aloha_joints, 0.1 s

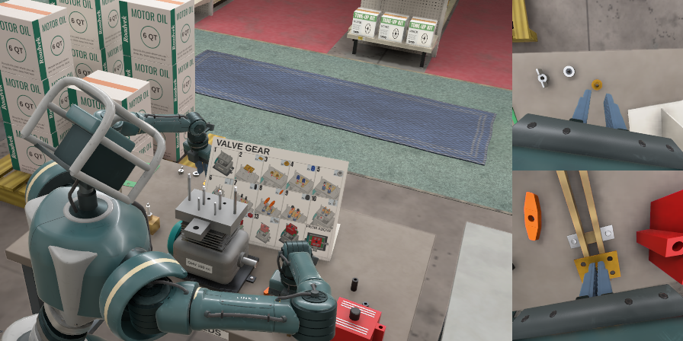R joints 95 46 -111 106 -91 72 -151, 444 -205 33, 0 0 -100, 50 -87 0, 3. L joints 95 49 -112 57 98 -65 22, 603 454 60, 21 6 -98, 26 -96 0, 25. Torso joints 284. Base. Camera -317 -991 1165, 52 66 -54, 80 -60 5
[1.655, 0.855, -1.960, 0.989, 1.715, -1.132, 0.391, 0.23, 1.657, 0.806, -1.932, 1.841, -1.596, 1.264, -2.635, 0.03, 0.284, 0.000, 0.000, 0.000]

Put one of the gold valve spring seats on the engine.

[1.655, 0.856, -1.960, 0.990, 1.715, -1.132, 0.391, 0.23, 1.685, 0.813, -1.915, 1.855, -1.571, 1.296, -2.634, 0.00, 0.284, 0.000, 0.000, 0.000]
